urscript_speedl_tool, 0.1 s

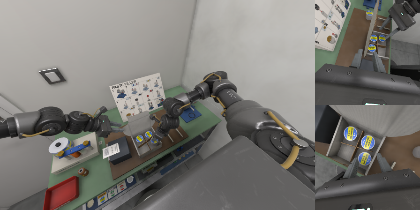R -14 614 338, -35 92 16, 39 -1 92, 54. L -211 511 328, 61 72 34, 49 -1 -87, 30. Base. Camera 710, 0 71 71, 100 0 0

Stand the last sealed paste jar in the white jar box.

speedl(in_tool([0.004, 0.220, 0.003, -0.28, 0.00, 0.64]), a=5) # right
rq_move(116) # right
speedl(in_tool([0.000, 0.000, 0.000, 0.00, 0.00, 0.00]), a=5) # left
rq_move(184) # left
set_base([0.000, 0.000, 0.00])
